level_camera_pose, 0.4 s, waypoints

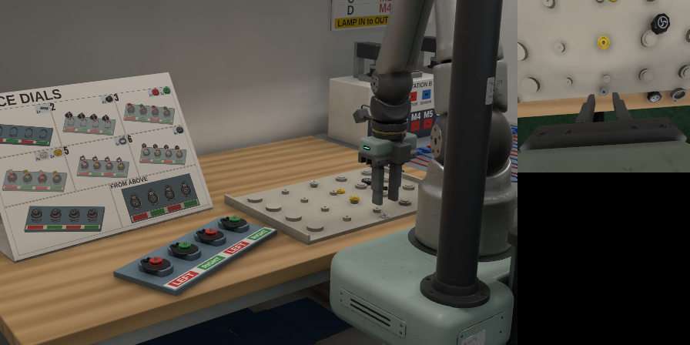R 246 456 1322, 0 100 0, 82 0 58, 32. Base. Camera 507, 0 29 96, 100 0 0
R561614581500600500582500558032 B500500500

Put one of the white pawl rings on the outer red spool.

R561622581500600500581500559032
